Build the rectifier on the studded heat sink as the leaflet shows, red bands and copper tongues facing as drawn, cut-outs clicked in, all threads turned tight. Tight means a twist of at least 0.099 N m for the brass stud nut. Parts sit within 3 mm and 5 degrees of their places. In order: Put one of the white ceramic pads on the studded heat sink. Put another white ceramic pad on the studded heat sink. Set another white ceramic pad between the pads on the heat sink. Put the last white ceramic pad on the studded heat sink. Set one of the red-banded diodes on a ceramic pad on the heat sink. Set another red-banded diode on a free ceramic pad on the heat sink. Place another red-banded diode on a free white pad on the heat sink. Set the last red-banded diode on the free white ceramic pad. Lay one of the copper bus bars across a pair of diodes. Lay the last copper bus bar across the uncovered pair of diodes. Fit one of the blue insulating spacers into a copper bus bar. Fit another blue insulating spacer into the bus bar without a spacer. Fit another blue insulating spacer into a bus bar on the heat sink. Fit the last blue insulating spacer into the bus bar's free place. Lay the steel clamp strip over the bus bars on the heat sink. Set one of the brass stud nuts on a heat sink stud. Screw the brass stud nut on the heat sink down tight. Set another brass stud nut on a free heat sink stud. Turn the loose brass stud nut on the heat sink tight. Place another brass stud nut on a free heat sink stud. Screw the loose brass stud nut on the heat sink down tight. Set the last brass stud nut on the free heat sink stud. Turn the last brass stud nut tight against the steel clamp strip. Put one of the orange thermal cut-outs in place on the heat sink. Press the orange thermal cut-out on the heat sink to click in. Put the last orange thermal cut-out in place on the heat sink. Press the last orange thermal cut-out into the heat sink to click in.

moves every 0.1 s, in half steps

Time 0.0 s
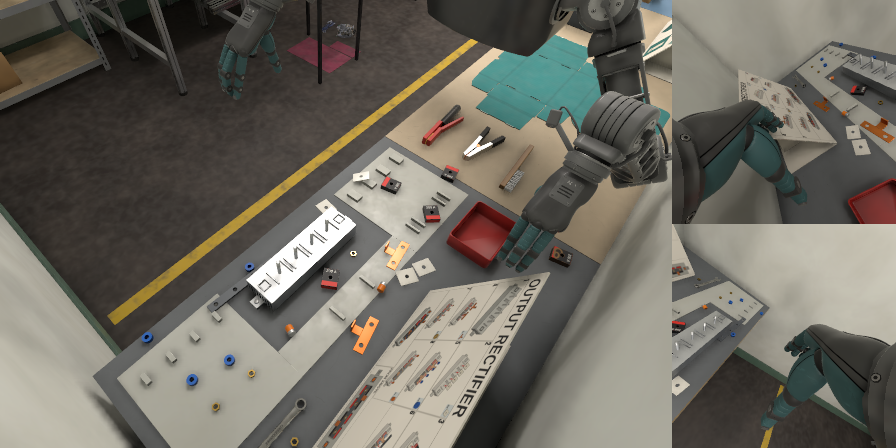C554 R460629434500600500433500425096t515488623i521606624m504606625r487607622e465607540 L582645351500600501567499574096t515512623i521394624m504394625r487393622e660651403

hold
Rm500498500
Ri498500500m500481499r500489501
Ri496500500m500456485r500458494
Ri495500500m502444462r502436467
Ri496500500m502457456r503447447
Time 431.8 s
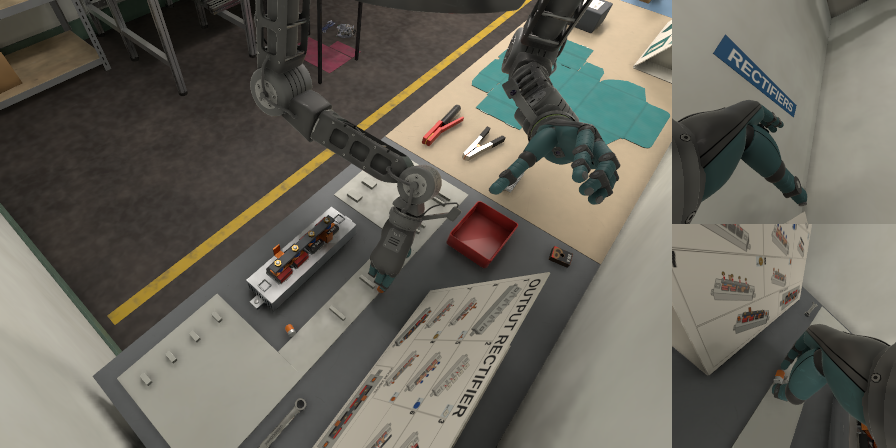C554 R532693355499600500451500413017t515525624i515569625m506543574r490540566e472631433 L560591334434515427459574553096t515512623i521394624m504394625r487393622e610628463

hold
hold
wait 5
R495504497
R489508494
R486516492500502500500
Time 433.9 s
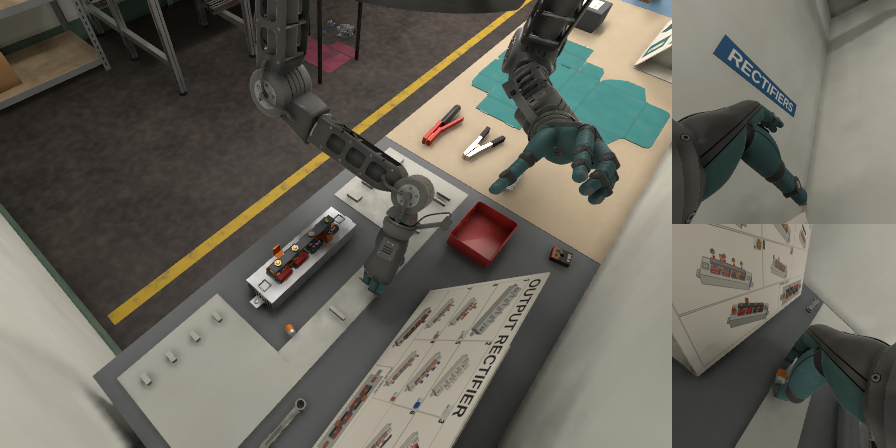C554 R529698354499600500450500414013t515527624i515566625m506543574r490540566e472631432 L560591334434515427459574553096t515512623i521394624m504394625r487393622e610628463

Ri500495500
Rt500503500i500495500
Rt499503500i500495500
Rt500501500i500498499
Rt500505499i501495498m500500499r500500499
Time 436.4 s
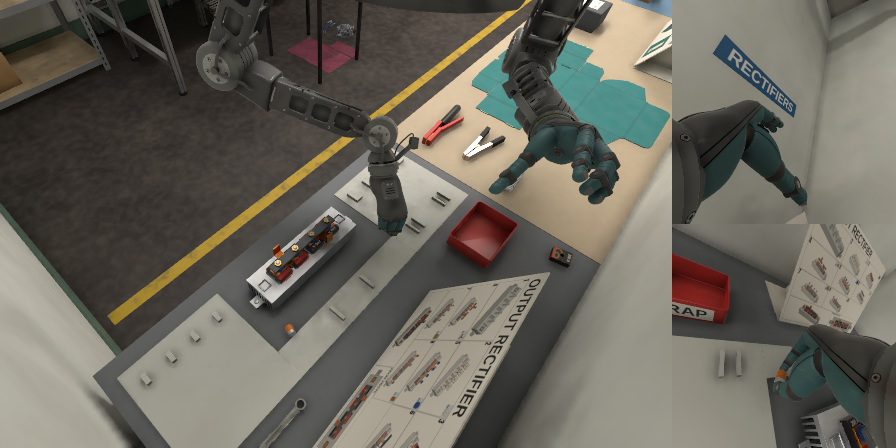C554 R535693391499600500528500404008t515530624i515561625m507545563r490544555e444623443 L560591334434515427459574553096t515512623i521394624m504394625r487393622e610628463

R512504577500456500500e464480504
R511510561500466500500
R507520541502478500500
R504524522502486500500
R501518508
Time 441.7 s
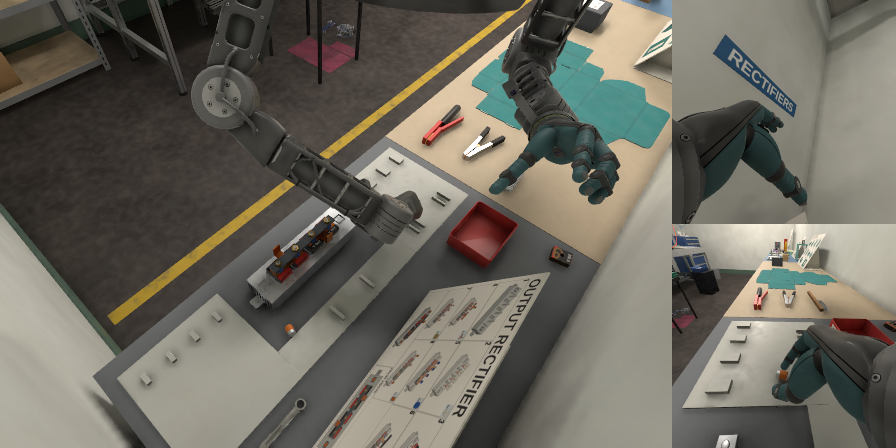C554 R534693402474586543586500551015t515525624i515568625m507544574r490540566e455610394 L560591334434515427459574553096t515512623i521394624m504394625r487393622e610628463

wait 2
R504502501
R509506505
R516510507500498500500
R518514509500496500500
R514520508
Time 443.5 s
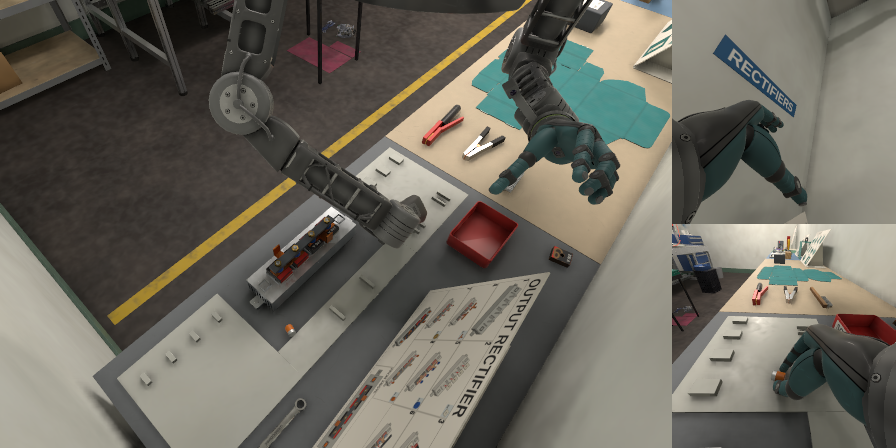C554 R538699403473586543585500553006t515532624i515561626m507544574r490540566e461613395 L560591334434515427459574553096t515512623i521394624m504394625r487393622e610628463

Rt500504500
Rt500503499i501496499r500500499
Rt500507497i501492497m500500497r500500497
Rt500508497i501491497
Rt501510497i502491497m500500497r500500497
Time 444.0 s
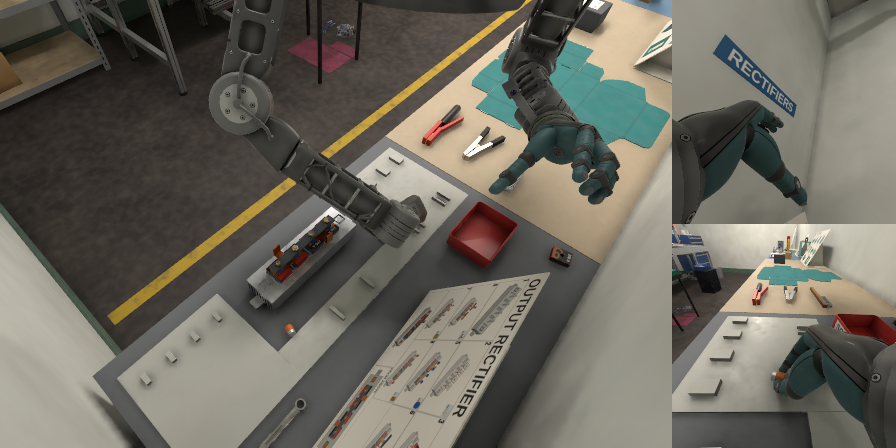C554 R538699403473586543585500553004t515533624i516559625m507544572r490540564e461613395 L560591334434515427459574553096t515512623i521394624m504394625r487393622e610628463

Rm500500497r500500497
Rm500500497r500500497
Rt501509498i501491497m500500497r500500497
hold
Rm500500497r500501497
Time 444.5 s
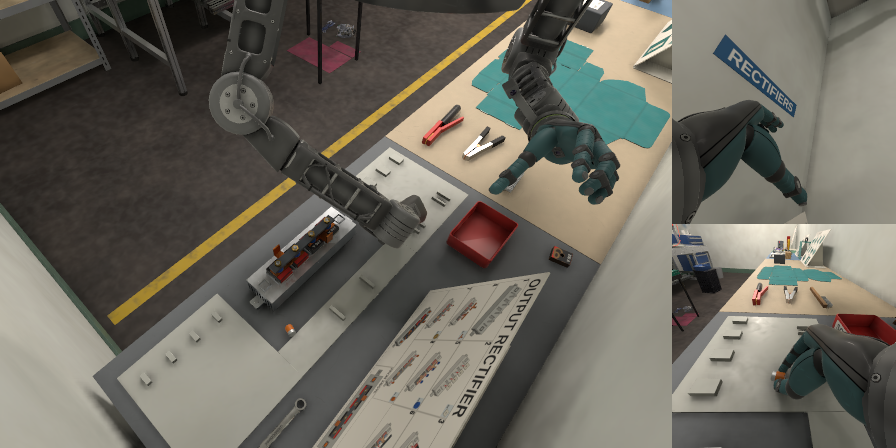C554 R538699403473586543585500553003t515533624i516559625m507544568r490540560e461613395 L560591334434515427459574553096t515512623i521394624m504394625r487393622e610628463

R500492500498502498500
R498482500495504497500
R487478498487512494500m500500497r500501498
R477476496480520489500
R465478496471530487500e400468532
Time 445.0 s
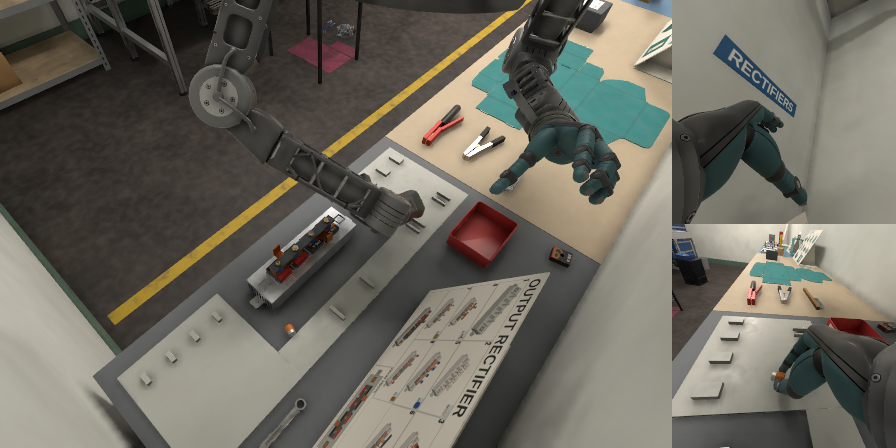C554 R536694403481591536589501545003t515533624i516559625m507544564r490542557e450610397 L561591334434515427459574553096t515512623i521394624m504394625r487393622e610628463

R459480495463536486500
R457480495457538487500
R459480499455540488500t502509497m500501499r499501499
R465480500456538490500e426484598
R469484499456536494500e448502617
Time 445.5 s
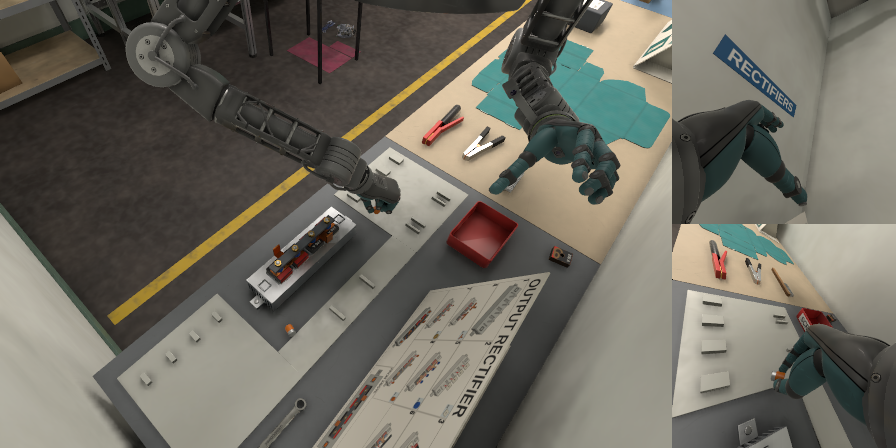C554 R526689400499600502599501511004t516533624i516559625m507545562r490543556e425602415 L560591334433515427459574553096t515512623i521394624m504394625r487393622e610628463

R472488501459536499500
R471488499460534503500
R473490497460534505500
R475492498461534507500
R473492499459536511500
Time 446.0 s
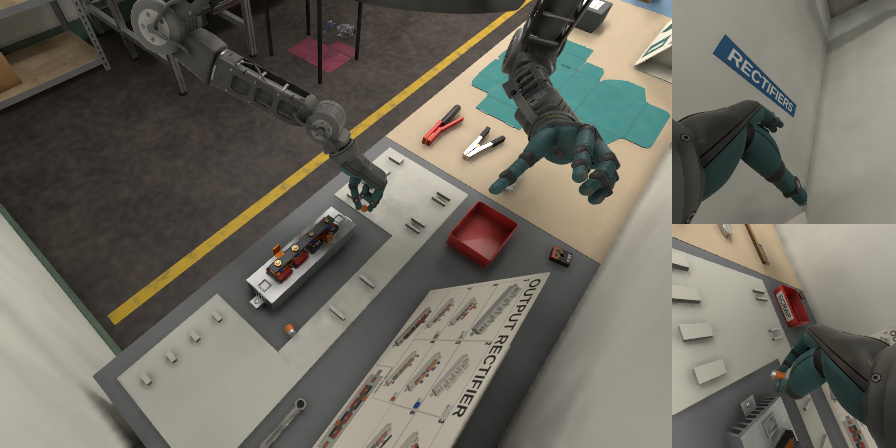C554 R519685399493594468598500478004t516533624i516559625m507545562r489543555e420604445 L560591334433515427459574553096t515512623i521394624m504394625r487393622e610628462

R471490495458538516500
R469490495457542520500
R468490493457542522500
R468490493461538523500e552522566
R470496491469532522500e546522541
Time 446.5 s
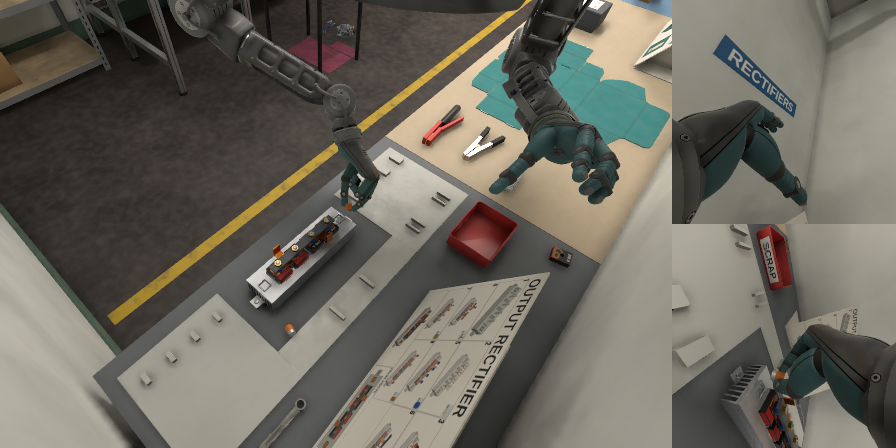C554 R510681396463574443584500446004t516533624i516559625m507545562r489543555e431608469 L561591334434515427459574553096t515512623i521394624m504394625r487393622e610628463

R476506492477526518500e541522525
R485514497484518513500
R496516501491512508500
R498514500495506505500
R500514500
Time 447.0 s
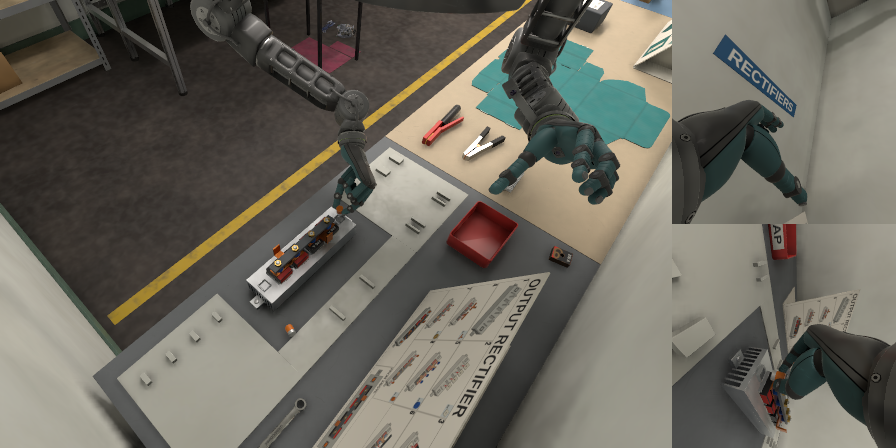C554 R506683395448561441575500434004t516533624i516559625m507545562r489543555e438613474 L560591334434515427459574553096t515512623i521394624m504394625r487393622e610628463

hold
R500504500
hold
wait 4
R500504498
R499506496
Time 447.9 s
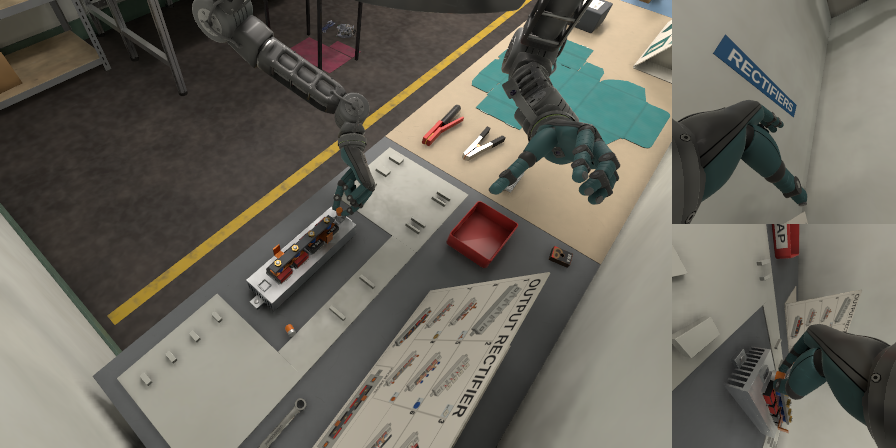C554 R506685395447561441575500434004t516533624i516559625m507545562r489543555e439613473 L560591334434515427459574553096t515512623i521394624m504394625r487393622e610628463

R499508496
R500510498
R500510500
R500508500
R500508500
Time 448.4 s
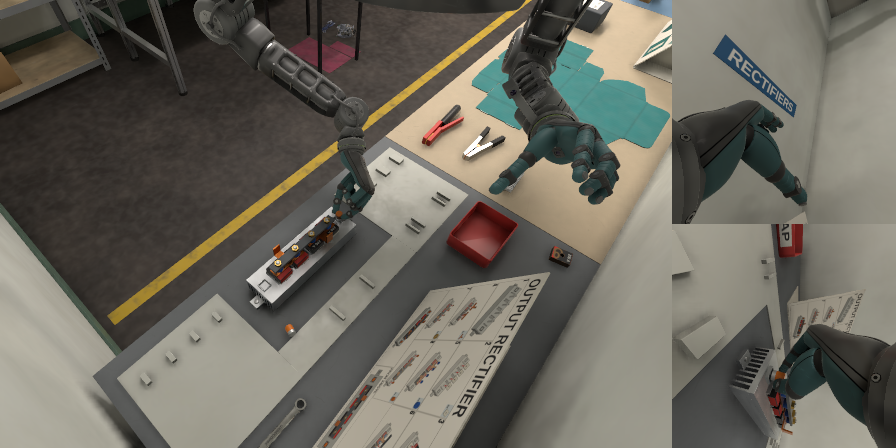C554 R506687395447561441575500434004t516533624i516559625m507545562r489543555e440614473 L560591334434515427459574553096t515512623i521394624m504394625r487393622e610628463

R500506500
R500504500
R500504500
hold
hold
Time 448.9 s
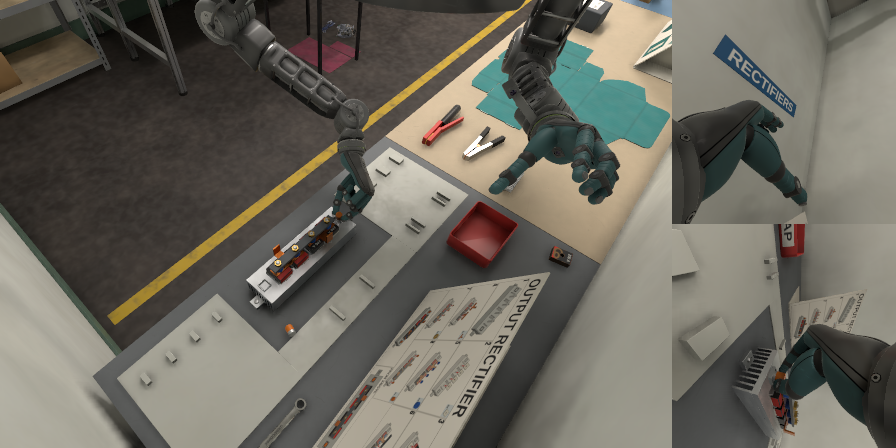C554 R506688395447561441575500434004t516533624i516559625m507545562r489543555e440614473 L560591334434515427459574553096t515512623i521394624m504394625r487393622e610628463

R500502500
Rt501507498i501493498
Rt500502500i500498500
Rt500499500i500501500
Rt500497500i500503500
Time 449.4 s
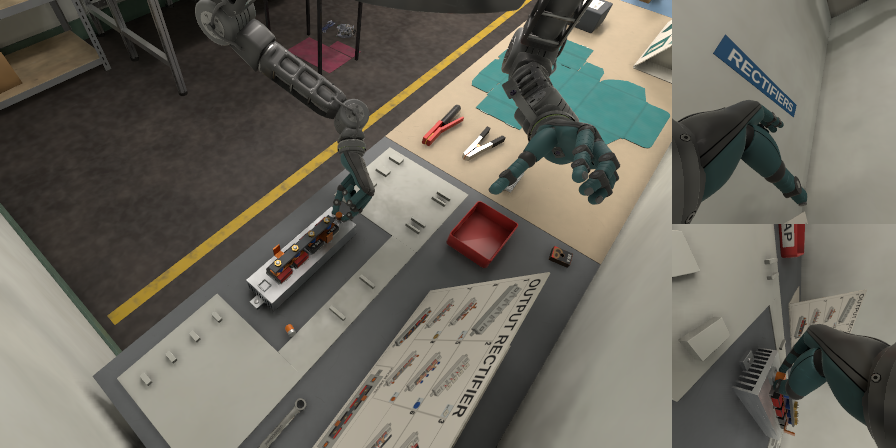C554 R506688395447561441575500434005t515532624i516560626m507545562r489543555e440614473 L560591334434515427459574553096t515512623i521394624m504394625r487393622e610628463

Rt501495500i500505500
Rt500494500i499508500m500499505r500498504
R500500500t500496500i499506500m500499504r501497506
Rm499499508r501498508
Rm499500503
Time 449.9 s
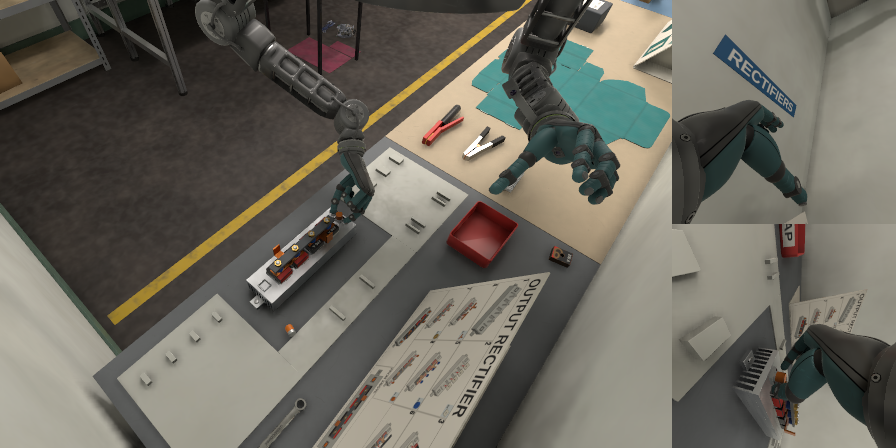C554 R506688395447561441575500434015t515526624i515568626m507544567r490540561e440614473 L560591334434515427459574553096t515512623i521394624m504394625r487393622e610628463

Rr500500505
Ri500499500m500500502
hold
hold
R500484500m500500502
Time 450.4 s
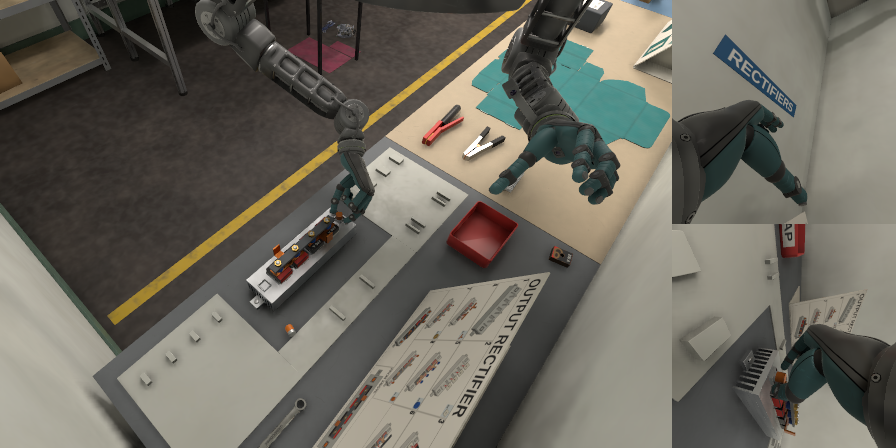C554 R506688395447561441575500434015t515526624i515568626m506543571r490540566e440614473 L560591334434515427459574553096t515512623i521394624m504394625r487393622e610628463

R500464500504500497500m500500502
R499448496514500489500m500500502
R501438492524500477500m500500502
R501432484535500467500m500500502
R504434479544500462500e441470454
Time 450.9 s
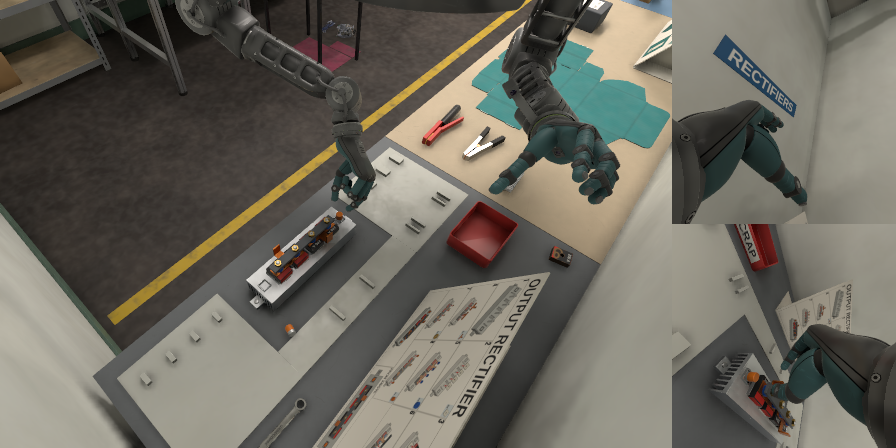C554 R507674393461581456575500434014t515526624i515567626m506543574r490540566e432608472 L560591334434515427459574553096t515512623i521394624m504394625r487393622e610628463

R508458476547500457500e446476436
R510488476547500457500e456478433
R505522483544500460500e465480439
R500544490538500465500e473482448
R495550497532502472500
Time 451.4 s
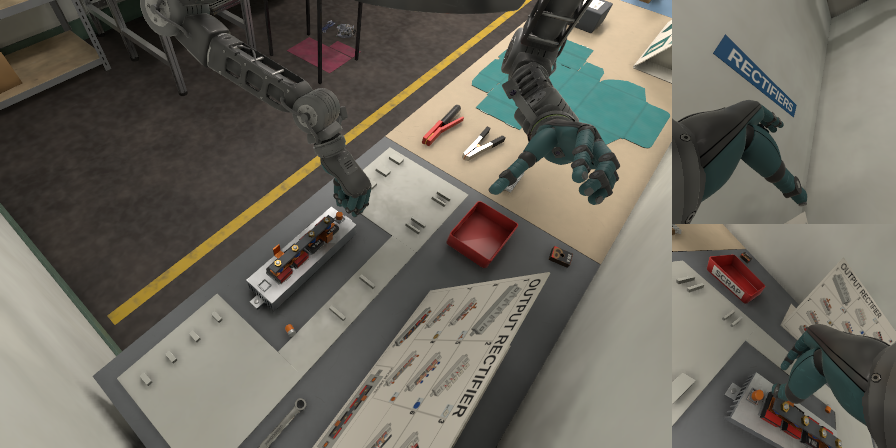C554 R509677390493599492575500434014t515526624i515567626m506543574r490540566e420603456 L560591334434515427459574553096t515512623i521394624m504394625r487393622e610628463

R495542497523502480500
R498530498512500490500
R500518500
R502510502
hold
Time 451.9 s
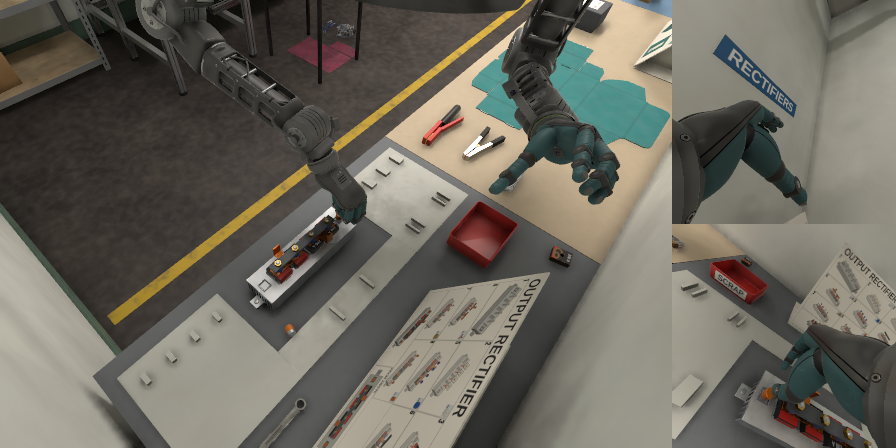C554 R509683390499600500575500434014t515526624i515567626m506543574r490540566e420603452 L560591334434515427459574553096t515512623i521394624m504394625r487393622e610628463

hold
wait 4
R498502500
R498504500
R498508500
R500510502
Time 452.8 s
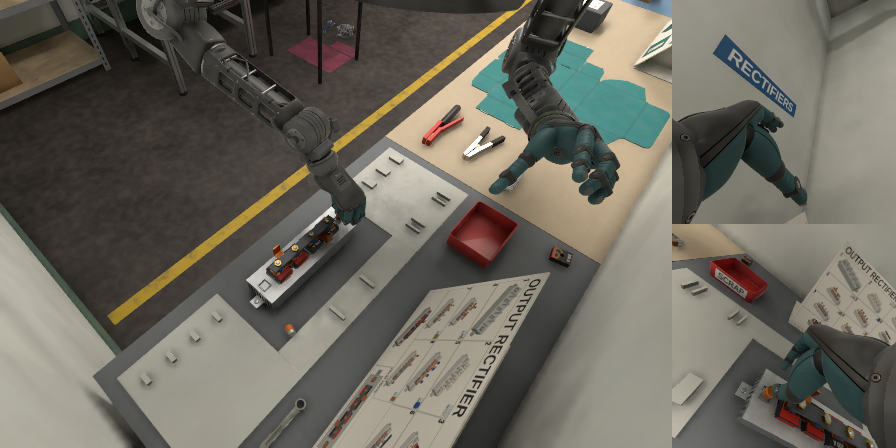C554 R509684390499600500575500434014t515526624i515567626m506543574r490540566e420603452 L560591334434515427459574553096t515512623i521394624m504394625r487393622e610628463

R498510502
R498512502
R496516503
R496520503
R496524503t499500501
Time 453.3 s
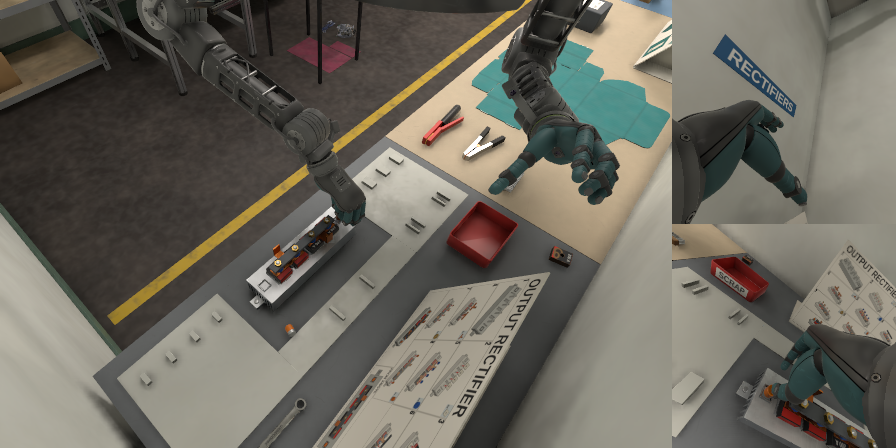C554 R509685390499600500575501434014t516526624i515567626m506543574r490540566e420603452 L560591334434515427459574553096t515512623i521394624m504394625r487393622e610628463

R496526503
hold
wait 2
R496512503
R498500502
R502486500
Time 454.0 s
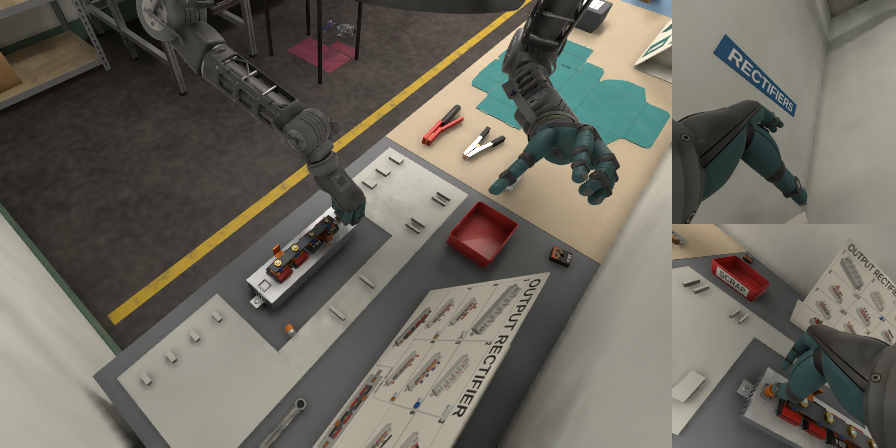C554 R509685390499600501575502434013t515527624i515567626m506543574r490540566e420603451 L561592334434515427459574553096t515512623i521394624m504394625r487393622e610628463

R502474498t499499501
R502478498t500499500
Rt501500500
hold
hold
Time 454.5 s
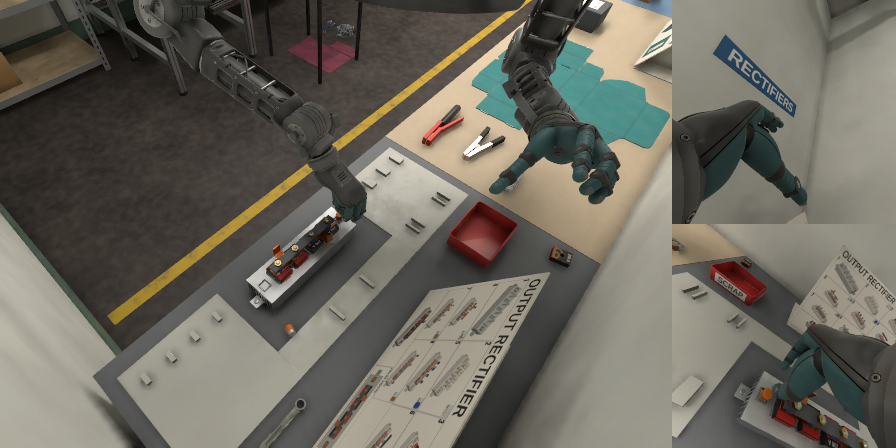C554 R509681390499600500575501434014t515526625i515567626m506543574r490540566e419602452 L561591334434515427459574553096t515512623i521394624m504394625r487393622e610628463

R500482498
R499466496500498500500
R491454481494490503500
R479456463489478508500
R467480441486464511500
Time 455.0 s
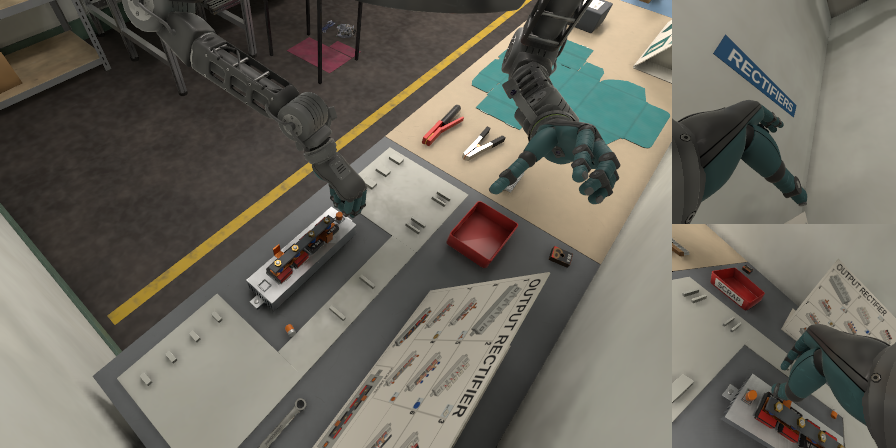C554 R507672386497600496580500440014t515526625i515567626m506543574r490540566e415597447 L560591334434515427459574553096t515512623i521394624m504394625r487393622e610628463

R458508422482456511500
R452520415478454512500
R453522419475452510500
R454522423473450507500
R457520426472450505500
